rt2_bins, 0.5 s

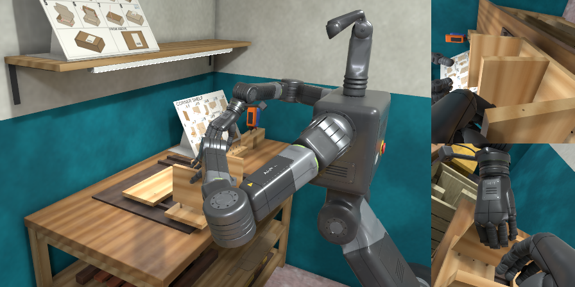R 403 42 232, 3 10 -99, 25 96 10, 35, tips 14 22 124, 21 72 125, 5 72 125, -13 72 122, -28 74 109. L 422 179 164, 67 2 -74, 2 100 4, 11, tips 15 -33 124, 21 -59 125, 4 -59 125, -13 -59 121, -28 -57 109. Base. Camera -175 1117 689, 46 -82 -34, -87 -50 3

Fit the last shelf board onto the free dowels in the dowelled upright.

0 128 128 128 128 128 128 162 128 128 128 128 128 128 128 128 128 128 128 128 128 128 128 128 129 125 128 130 128 217 127 144 133 129 118 131 128 120 131 128 126 128 128 126 128 128 128 128
